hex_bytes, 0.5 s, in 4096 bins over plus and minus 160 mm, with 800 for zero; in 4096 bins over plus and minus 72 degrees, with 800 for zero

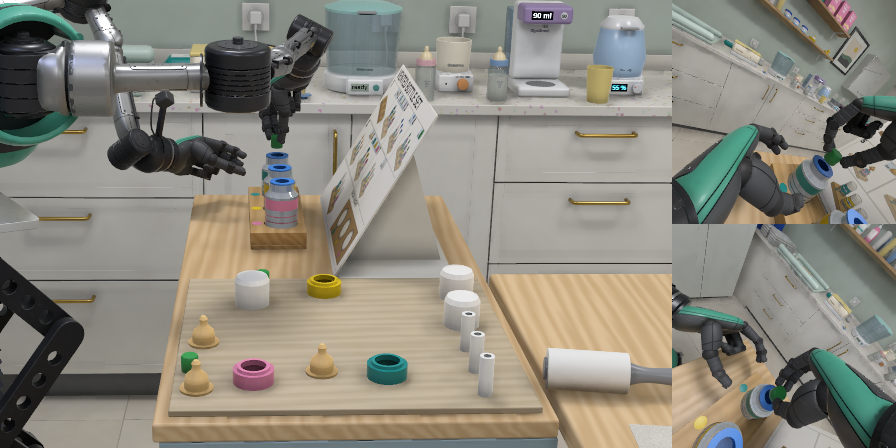R -96 495 1989, 1 100 0, -45 0 89, 15, tips 14 32 124, 23 62 125, 6 62 125, -10 43 56, -22 42 51. L -167 552 1987, 93 36 9, 10 1 -100, 66, tips 15 -6 124, 24 -87 126, 6 -87 125, -10 -40 66, -22 -39 60. Base. Camera 642, 1 32 95, 100 -2 0

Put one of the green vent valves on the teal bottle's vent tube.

7F77FB8D07F07F4800FE98008008008008008008008008008008008008008008008008008008008008004F1800800800800800800800800800800800800800800800800800800
